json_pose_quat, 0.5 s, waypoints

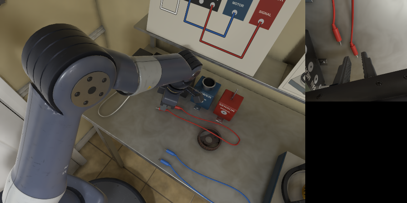R 500 -194 55, -1 23 -97, -100 -6 0, 25. Base. Camera 126 -275 671, 51 17 -84, 31 -95 -1
{"arm": {"position": [0.500, -0.194, 0.055], "rotation": [0.078, -0.722, 0.683, 0.083], "gripper": 0.025}, "base": [0.000, 0.000, 0.000]}

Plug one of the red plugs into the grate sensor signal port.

{"arm": {"position": [0.503, -0.191, 0.016], "rotation": [0.078, -0.735, 0.668, 0.088]}}
